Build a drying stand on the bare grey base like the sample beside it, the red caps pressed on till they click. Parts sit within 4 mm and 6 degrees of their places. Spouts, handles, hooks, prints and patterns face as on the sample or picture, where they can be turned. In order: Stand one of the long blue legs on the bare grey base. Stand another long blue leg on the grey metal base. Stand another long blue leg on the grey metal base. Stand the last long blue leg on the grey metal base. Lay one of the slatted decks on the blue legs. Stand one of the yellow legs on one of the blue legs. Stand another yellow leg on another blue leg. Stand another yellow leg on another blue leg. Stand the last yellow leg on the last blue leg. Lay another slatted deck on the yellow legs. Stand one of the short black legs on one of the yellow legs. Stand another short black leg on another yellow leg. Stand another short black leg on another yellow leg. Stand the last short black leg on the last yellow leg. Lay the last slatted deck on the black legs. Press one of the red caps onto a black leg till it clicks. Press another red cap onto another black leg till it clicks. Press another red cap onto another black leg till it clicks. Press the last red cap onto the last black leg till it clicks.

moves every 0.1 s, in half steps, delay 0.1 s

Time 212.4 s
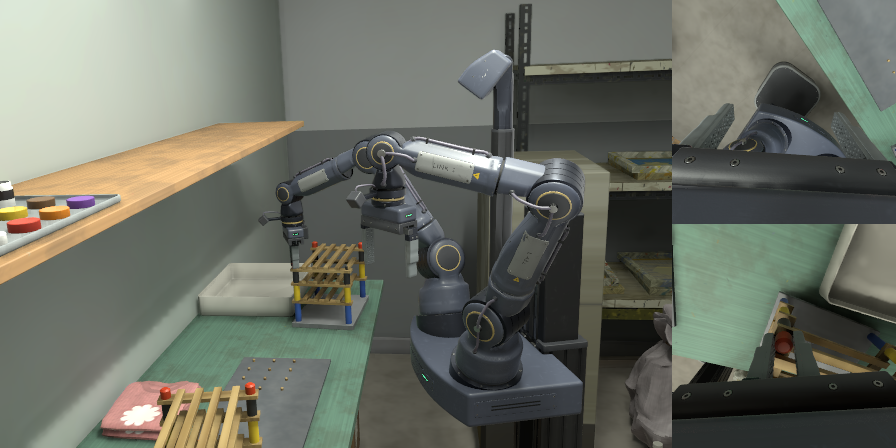C514 R463649725500600500477500597028e524559687 L523598554500600500438500579110e596557532

hold
R504494499
R504476499
R501458498
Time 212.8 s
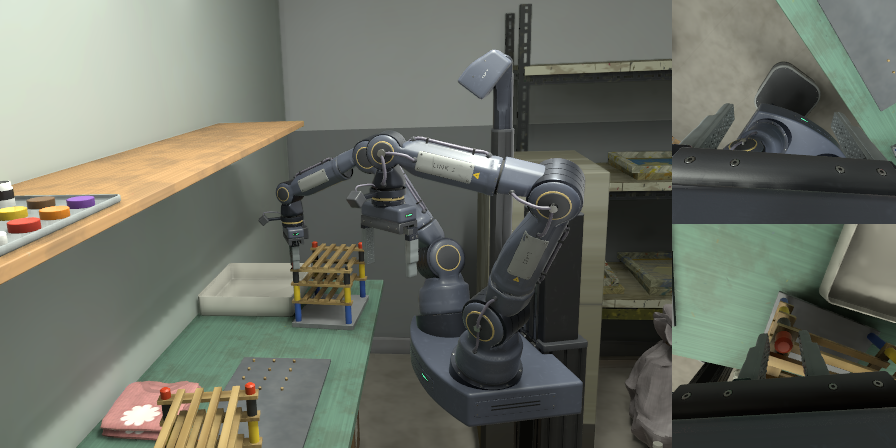C514 R463648725501600500477500597032e524559687 L523598554500600500438500579110e596557532

R497454482
R492462461
R486490431500502500500
R482520412500504500500e493498462
